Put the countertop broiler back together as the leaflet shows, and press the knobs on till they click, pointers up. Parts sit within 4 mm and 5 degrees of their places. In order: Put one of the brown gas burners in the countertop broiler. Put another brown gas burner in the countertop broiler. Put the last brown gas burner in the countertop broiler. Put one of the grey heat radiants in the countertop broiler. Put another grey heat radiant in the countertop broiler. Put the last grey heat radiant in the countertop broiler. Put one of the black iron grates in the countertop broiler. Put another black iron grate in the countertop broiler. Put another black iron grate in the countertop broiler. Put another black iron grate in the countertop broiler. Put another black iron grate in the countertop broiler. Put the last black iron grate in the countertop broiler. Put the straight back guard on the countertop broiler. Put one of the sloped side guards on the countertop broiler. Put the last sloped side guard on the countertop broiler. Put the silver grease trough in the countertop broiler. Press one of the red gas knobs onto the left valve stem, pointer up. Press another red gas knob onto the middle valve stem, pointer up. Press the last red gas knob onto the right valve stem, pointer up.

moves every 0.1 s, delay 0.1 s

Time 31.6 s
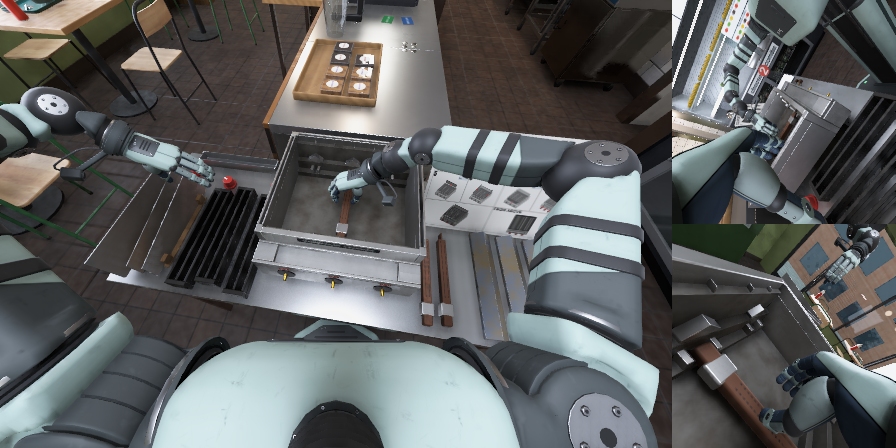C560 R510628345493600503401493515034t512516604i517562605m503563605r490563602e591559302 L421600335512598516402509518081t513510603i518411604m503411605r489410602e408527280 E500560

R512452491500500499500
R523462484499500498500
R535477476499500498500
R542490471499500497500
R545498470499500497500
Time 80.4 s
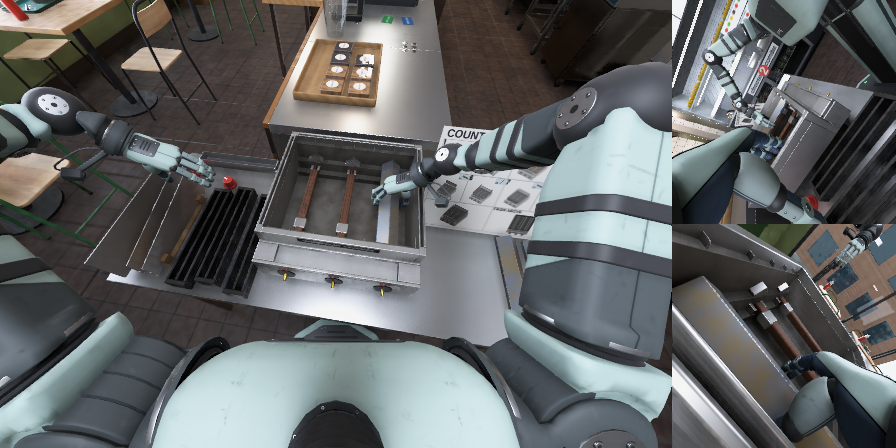C560 R543639347501600502401501515072t512501604i520586605m505585605r492536550e574538301 L421600336512598516402509518081t513510603i518411604m503411605r489410602e408527280 E500560

Ri500499500m500497500r500499504
R500500499t500501500i500498500m500497500r500499503
Ri500498500m500497500
Ri500498500m500497500
R500499499i500498500
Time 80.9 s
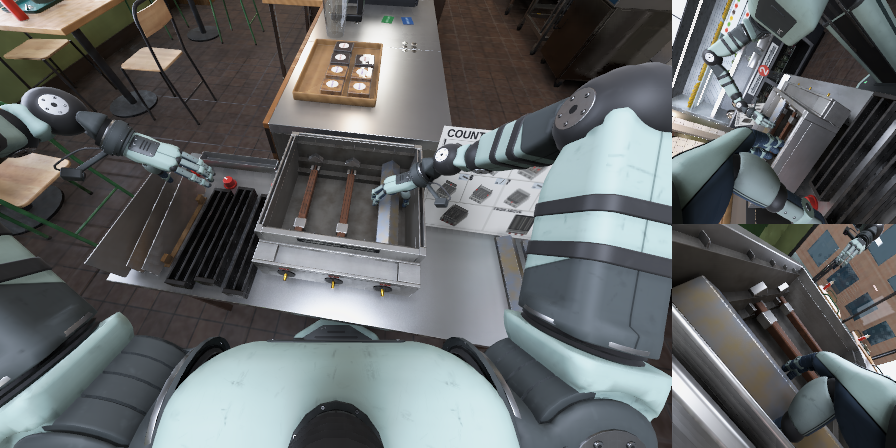C560 R543639347501600502401501515071t512498604i520584605m505581605r492534555e574538301 L421600336512598516402509518081t513510603i518411604m503411605r489410602e408527280 E500560

Ri500497500
hold
R501494499i500498500
R501484499
R501470499
R500458498
R503451496
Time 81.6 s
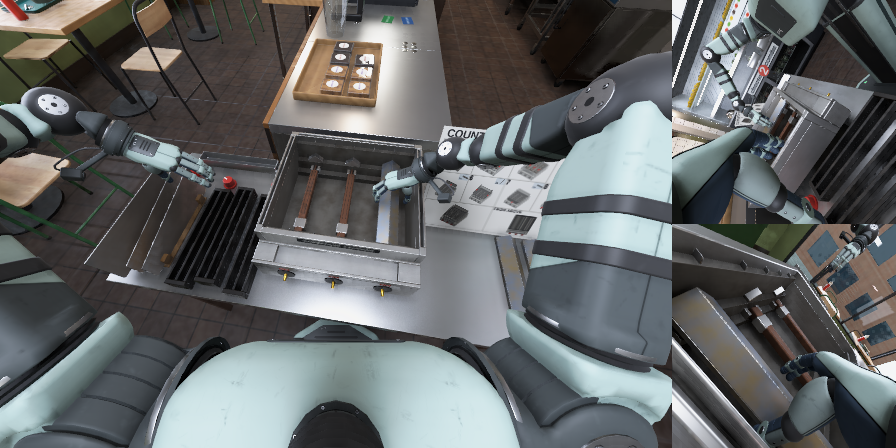C560 R543631347501600502401501515069t512499604i519580605m505580605r492534555e574531296 L421600335512598516402509518081t513510603i518411604m503411605r489410602e408527280 E500560

R509449493
R521458487
R534476479
R543491474
R548498472
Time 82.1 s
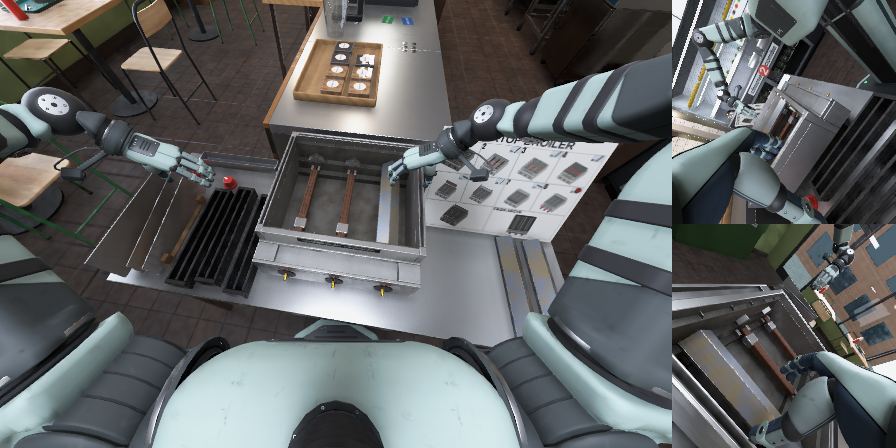C560 R551611342501600502401501515069t512499604i519580605m505580605r492534555e578520286 L421600336512598516402509518081t513510603i518411604m503411605r489410602e409528281 E500560

R548500472
R547500472
R547501472
R547501471499500500500
R547501471
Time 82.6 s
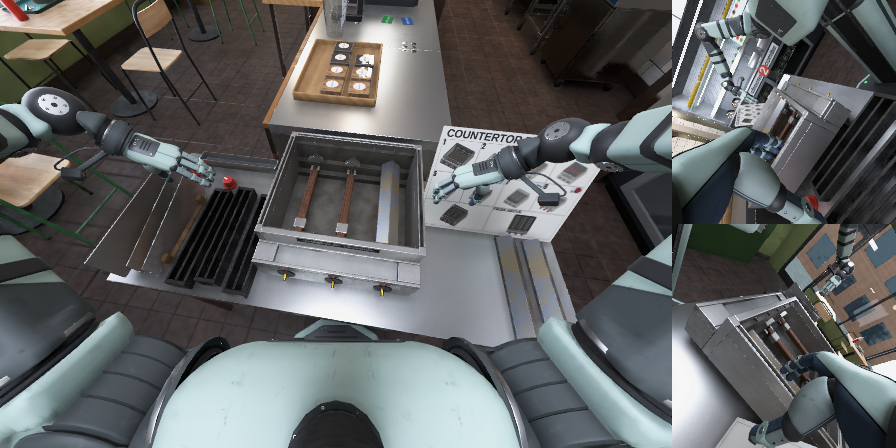C560 R579611326501600502401501515069t512499604i519580605m505580605r492534555e590518274 L421600336512598516402509518081t513510603i518411604m503411605r489410602e408528281 E500560

R548500472
R547502473
R547505471
R545510472
R543517472
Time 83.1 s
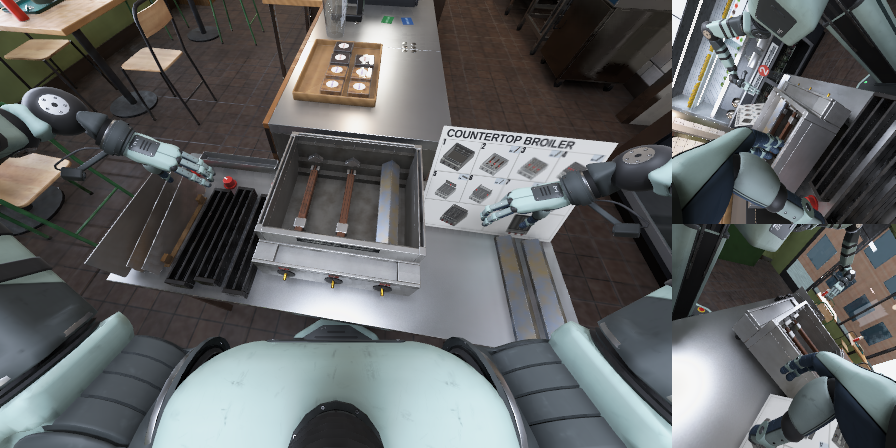C560 R603613311501600501401501515069t512499604i519580605m505580605r492534555e600521267 L421600336512598516402509518081t513510603i518411604m503411605r489410602e408528281 E500560

R539525474499501500500
R535533476
R529539478
R523544480
R519547483
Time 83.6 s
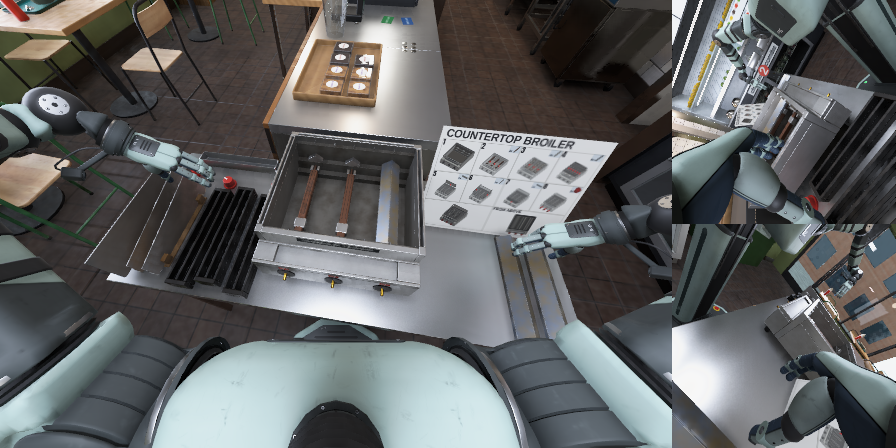C560 R622629299500600500401500516069t512499604i519580605m505580605r492534555e612534268 L421600336512598516402509518081t513510603i518411604m503411605r489410602e408528281 E500560

R516549485500501499500
R514545486
R512537488
R507523492
R503511496
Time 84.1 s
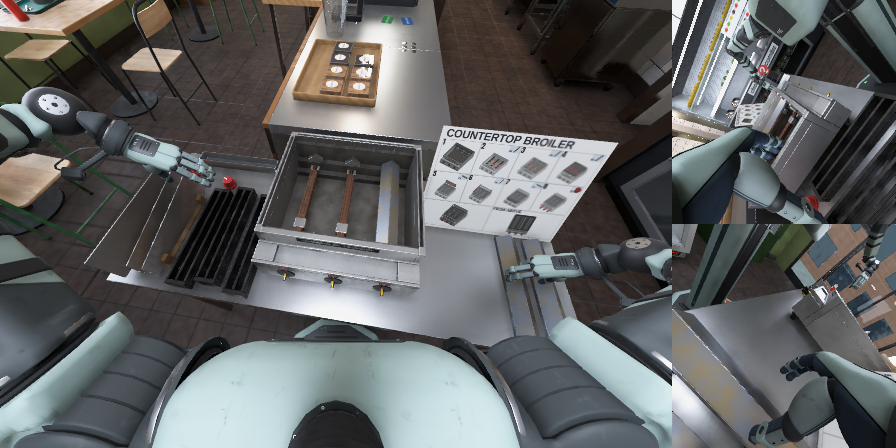C560 R630652291501600500401501517069t512499604i519580605m505580605r492534555e620551269 L421600336512598516402509518081t513510603i518411604m503411605r489410602e408528281 E500560

R500503499
hold
hold
hold
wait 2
R499499499
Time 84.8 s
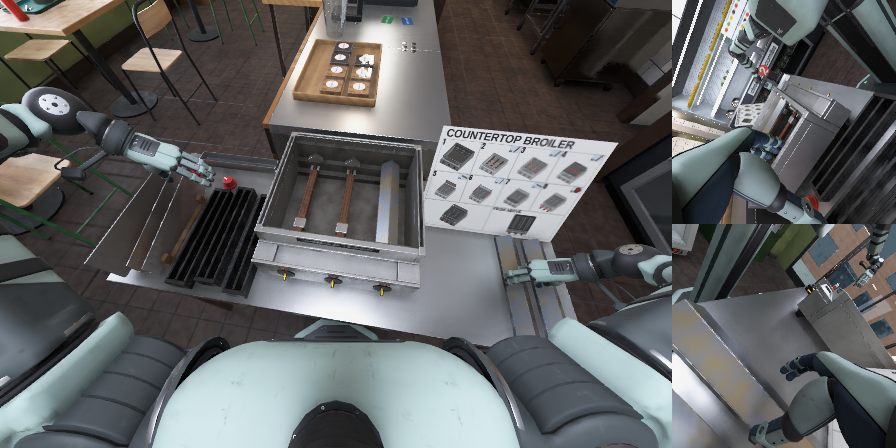C560 R630654291501600500401501517069t512499604i519580605m505580605r492534555e620552269 L421600336512598516402509518081t513510603i518411604m503411605r489410602e408528281 E500560

hold
R499499499
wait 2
R500508499
R500516499500499499500
R500518499
R500515499500500500500
R500511499
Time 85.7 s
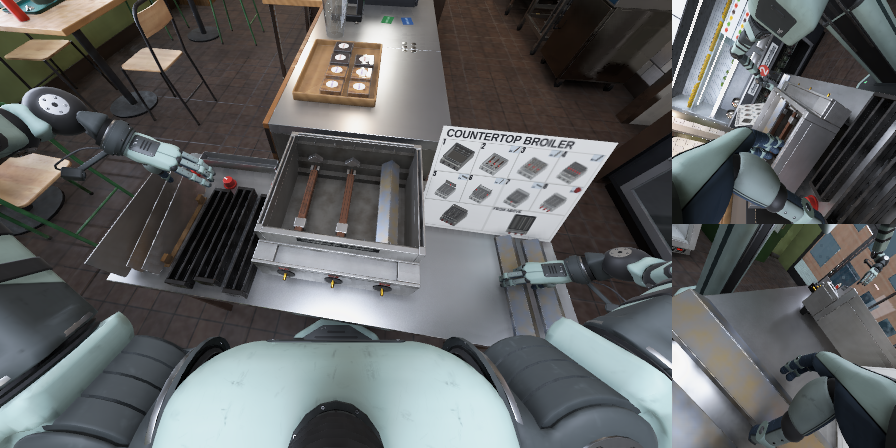C560 R630659291502600500401502516069t512499604i519580605m505580605r492534555e621556270 L421600336512598516402509518081t513510603i518411604m503411605r489410602e408528281 E500560

R500507499
R500504499
hold
Ri501499500m500500501
hold
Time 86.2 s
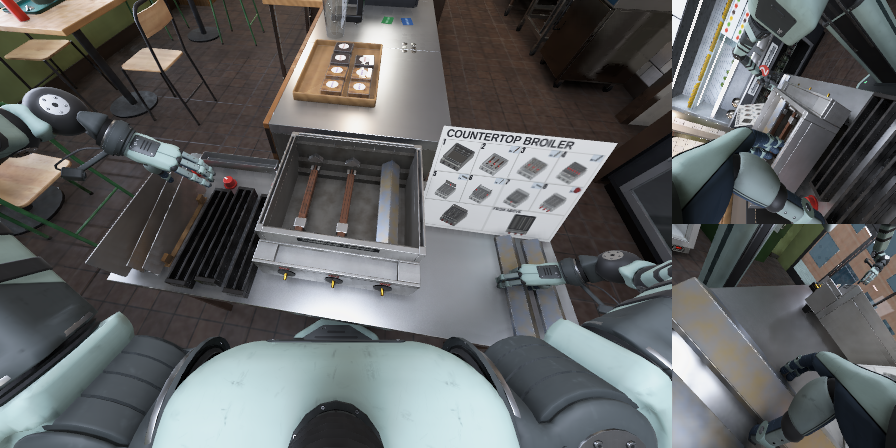C560 R631662291501600500401501516069t512499604i519580605m505579604r492534555e622559269 L421600336512598516402509518081t513510603i518411604m503411605r489410602e408528281 E500560

R500503499t500503500i501498500m500497501
R500501499t500507500i500495500m500494501
R500500499i500494500
R501500499t500503500i500494500
Rt500501500i500494500m500495500
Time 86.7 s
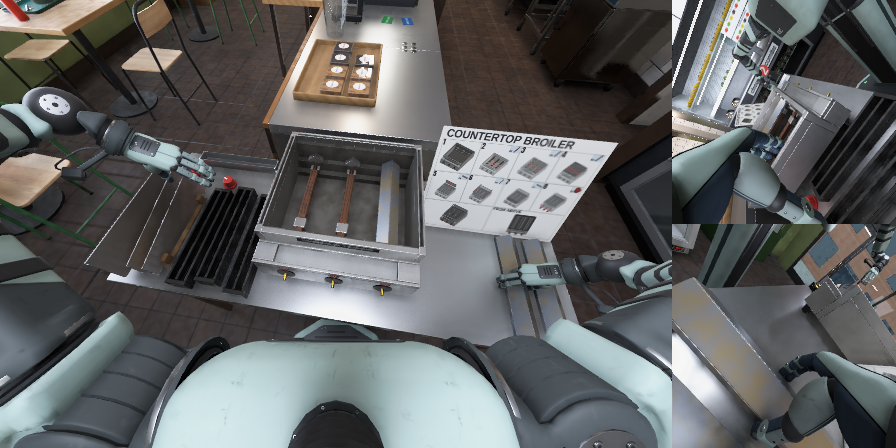C560 R630662291501600500401501516061t512502604i520575605m506577605r492534555e622559269 L421600336512598516402509518081t513510603i518411604m503411605r489410602e408528281 E500560

Ri500494500m500495500
R500500499i500494500m500495500
Rm500495500
Ri499500500m500495500
Rm500495500
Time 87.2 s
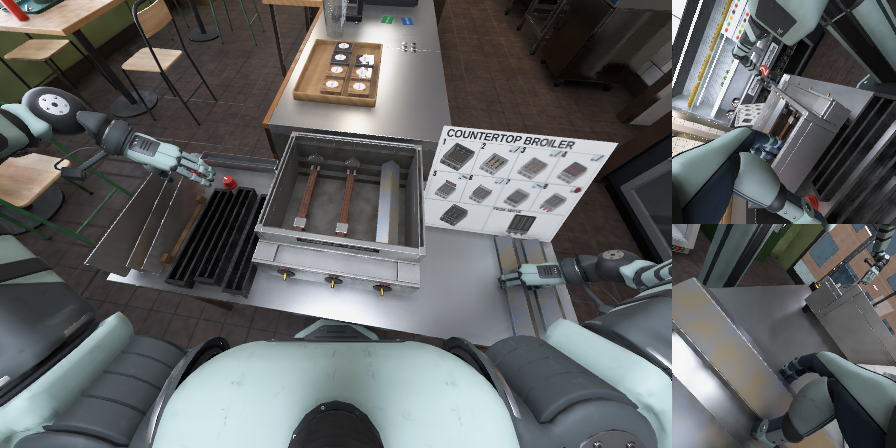C560 R630662291501600500401501516056t512502604i520571605m506570605r492534555e622558269 L421600336512598516402509518081t513510603i518411604m503411605r489410602e408528281 E500560

Rt500509501i499496500m500498500
Rt501525498i499488499m499490498r500500499
Rt503539492i499480497m499483496r500500497
Rt504543489i499478496m499480495
Ri499476495m499479494r500500498
R500499499r500500498
R500491499t503542488r500500498e498491499
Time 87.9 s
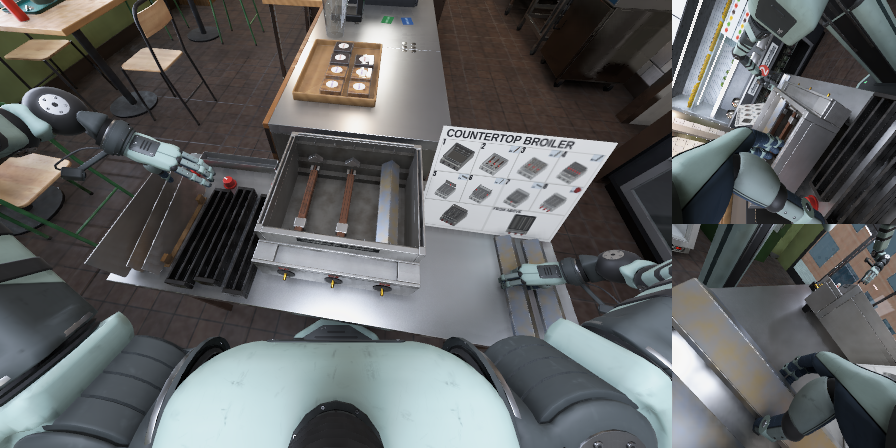C560 R630662291501600500401501516051t513506605i520570605m505570605r492534552e622558269 L421600336512598516402509518081t513510603i518411604m503411605r489410602e408528281 E500560

R499480499r500500498e496482498
R494468502e492473500
R488458505r500501498e488466501
R484451508
R482449508
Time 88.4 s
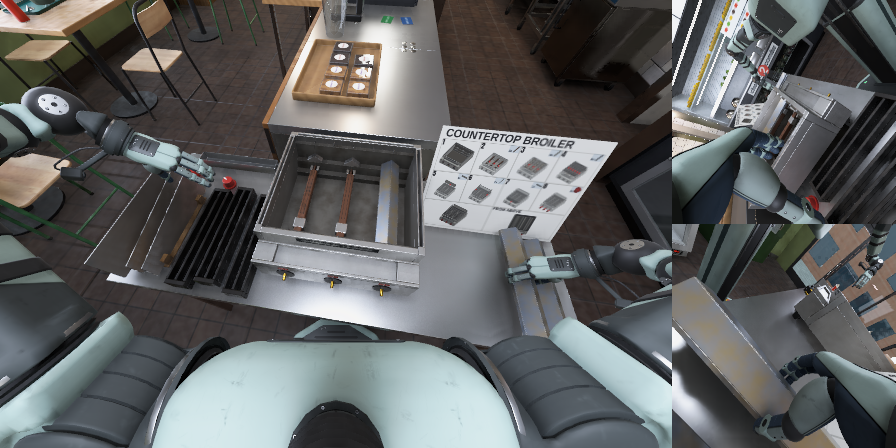C560 R627648293502600500401502516051t512506605i521570605m505570605r492535549e618548269 L420600336512598516402509518081t513510603i518411604m503411605r489410602e407528281 E500560

R481450509r500501498
R480452509
R477454510
R472456511500500501500
R466462512
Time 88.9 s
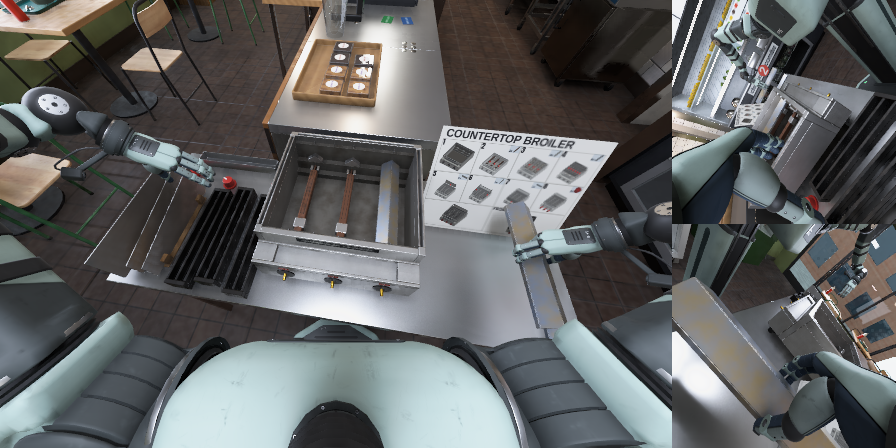C560 R617624298502600500401502516051t512506605i521570605m505570605r492536547e607528267 L421600336512598516402509518081t513510603i518411604m503411605r489410602e408528281 E500560

R460467513
R456476514
R454483515
R452489515
R451493514e480490505
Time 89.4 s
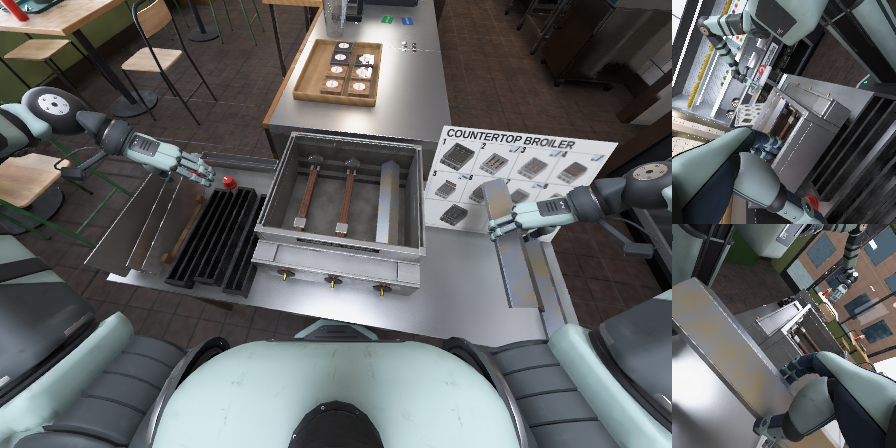C560 R593611307501600500401501516051t512506605i521570605m505570605r492536547e591514267 L421600336512598516402509518081t513510603i518411604m503411605r489410602e408528281 E500560

R450496513e481493506
R450497513e481495508
R451497513500501500500
R451497514
R451497514
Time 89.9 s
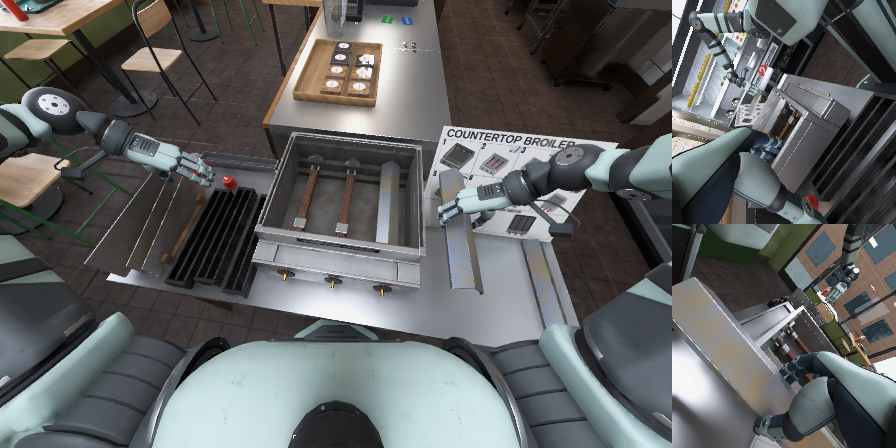C560 R569611314501600499402501517051t512506605i521570605m505570605r492536547e582511270 L421600336512598516402509518081t513510603i518411604m503411605r489410602e408528281 E500560

R451497515
R453497517
R455497521
R457497526
R460497530
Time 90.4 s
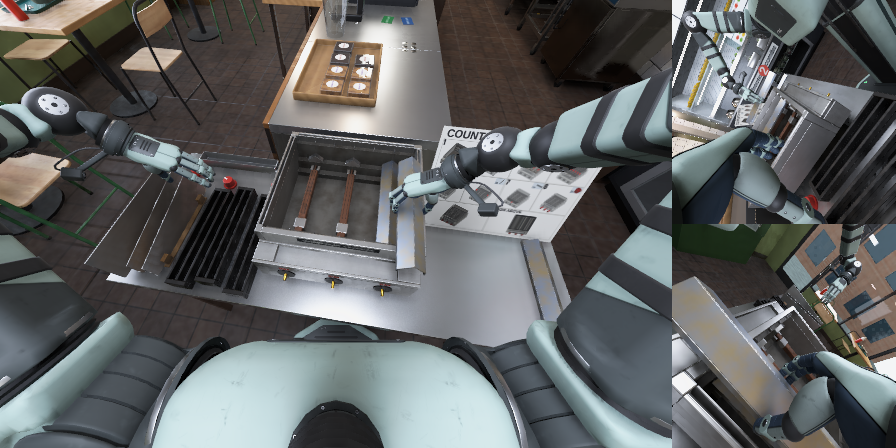C560 R544611325501600499402501517051t512506605i521570605m505570605r492536547e570511277 L421600336512598516402509518081t513510603i518411604m503411605r489410602e408528280 E500560

R462497532
R462497533
R462497533501501501500
R463498532
R466503529
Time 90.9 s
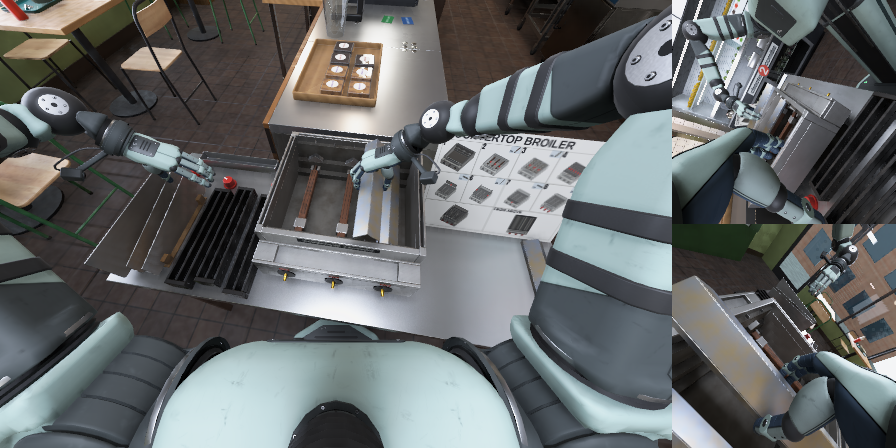C560 R523611342500600500402500518051t512506605i521570605m505570605r492536547e561518287 L421600335512598516402509518081t513510603i518411604m503411605r489410602e409527280 E500560

R471509525
R480514516
R489516507
R497511501
R500504499
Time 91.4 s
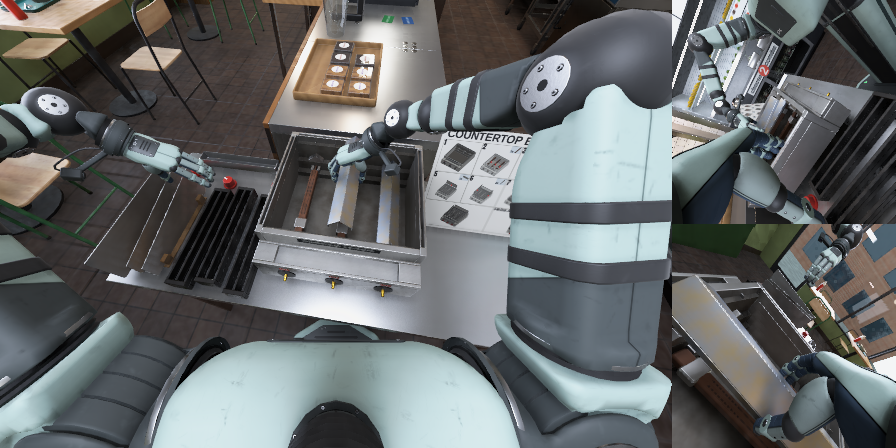C560 R511619351500600499402500518051t512506605i521570605m505570605r492536547e555528297 L421600335512598516402509518081t513510603i518411604m503411605r489410602e409527280 E500560

hold
hold
hold
hold
R502497499
R503497499
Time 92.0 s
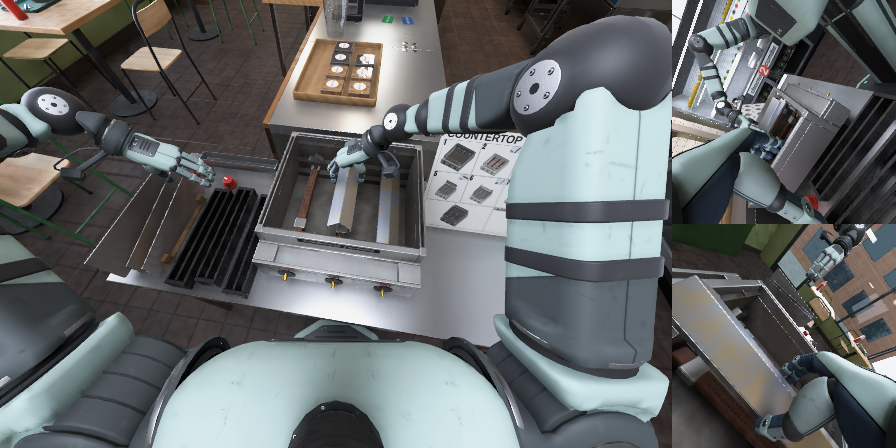C560 R511619352500600500402500518051t512506605i521570605m505570605r492536547e554529298 L421600335512598516402509518081t513510603i518411604m503411605r489410602e409527280 E500560

hold
hold
R501497498
hold
R501498498t504542488i497476495m501479494
R501506498501500500500
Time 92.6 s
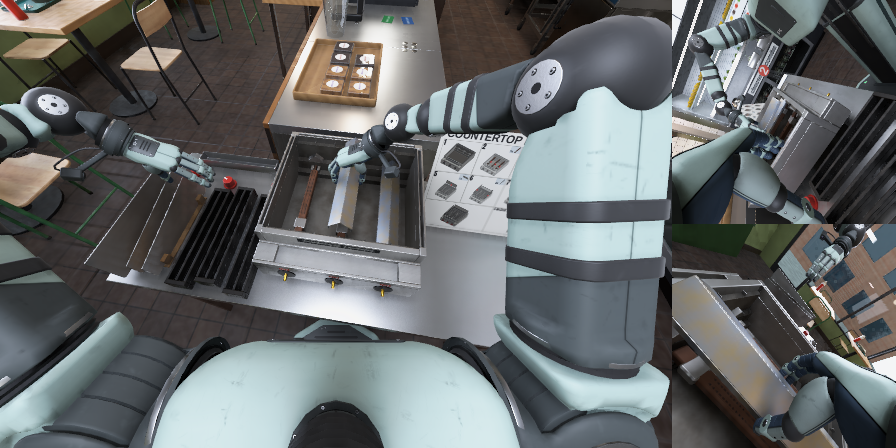C560 R511619352500600500402500518051t512506605i521570605m505570605r492536547e555529297 L421600335512598516402509518081t513510603i518411604m503411605r489410602e409527280 E500560

R501516497502500500500
R500522497503500500500
R500523497
R500522498501499500500
R501520499
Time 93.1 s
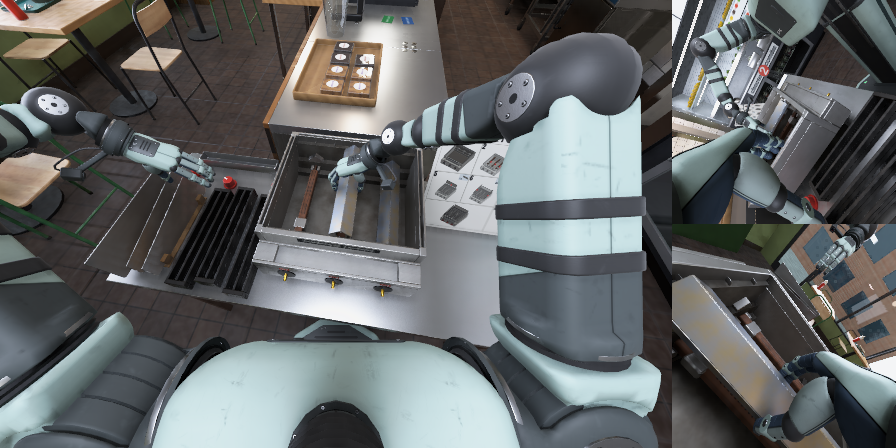C560 R511629351500600503402499518051t512506605i520569605m507570605r492536547e553533300 L421600335512598516402509518081t513510603i518411604m503411605r489410602e409527280 E500560

R501515499
R501511498
R501508498
R501507499
R501504499
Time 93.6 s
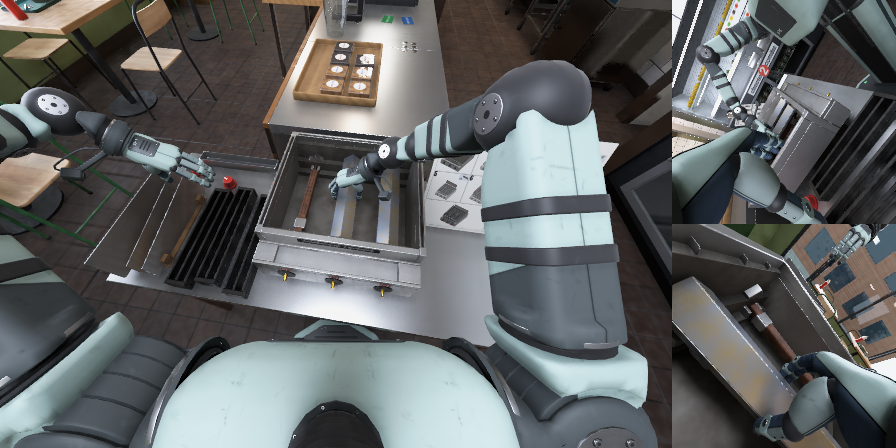C560 R511638351500600503401499517051t512506605i520569605m507570605r492536547e552539304 L421600335512598516402509518081t513510603i518411604m503411605r489410602e409527280 E500560

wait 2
R501500499t503533494i498482498m499484497
Rt501512500i499494500m499494500
Rt500499500i500501500m500501500
hold
Ri500501500
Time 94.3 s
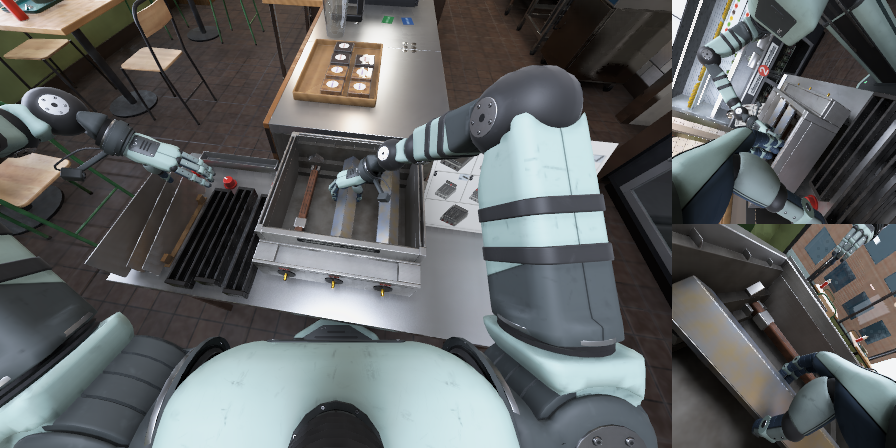C560 R511639352500600503401499517055t513503605i521571605m507571605r492536547e552540305 L421600336512598516402509518081t513510603i518411604m503411605r489410602e409527280 E500560

Rt500501500m500501500
Rt500498500i500503500m500503500
Rt500494499i500507500m500507500r500499502
Rt500493499i499509500m499509500r500498505
Rt500496500r500498506
R501497499t500500501i500502500m499503500r500499505
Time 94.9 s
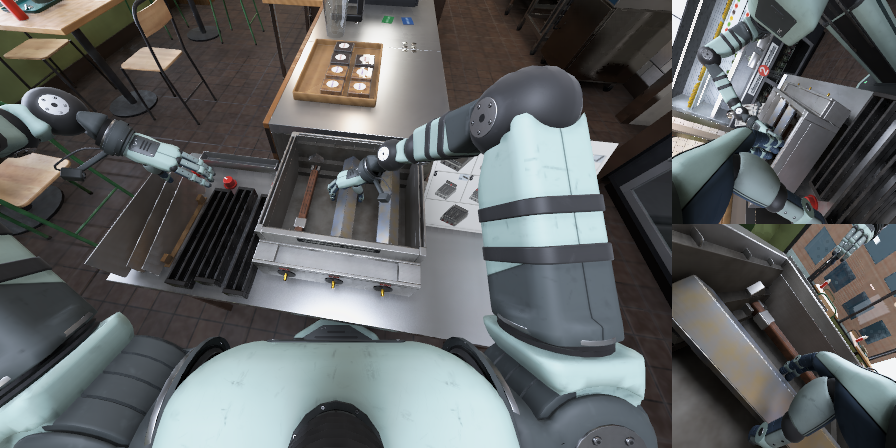C560 R511639352500600503401499517070t512497604i520580606m506580605r492534550e552540305 L421600336512598516402509518081t513510603i518411604m503411605r489410602e409527280 E500560

R501488498m499499500r500500504
R501476498t500502500i500499500
R501462499
R502452498t500501500
R507449495
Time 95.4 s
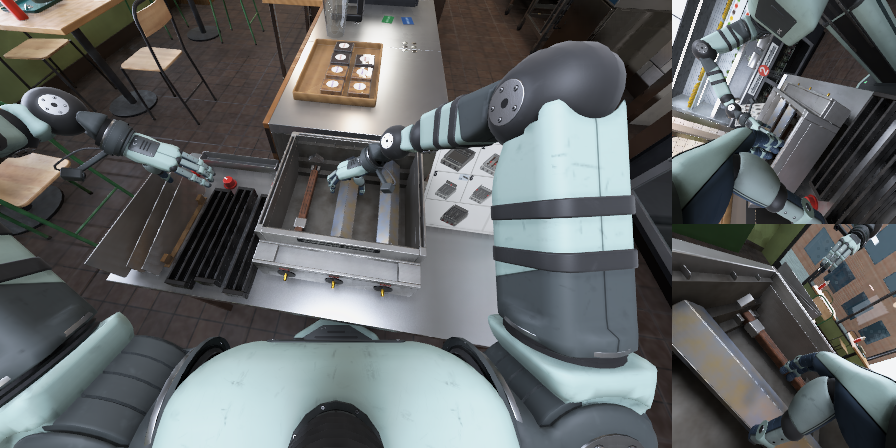C560 R511627351500600503401499517069t513499604i520580606m505580605r492534555e553534301 L421600335512598516402509518081t513510603i518411604m503411605r489410602e409527280 E500560

R516452492
R531468487
R545485481
R552495478
R553498478
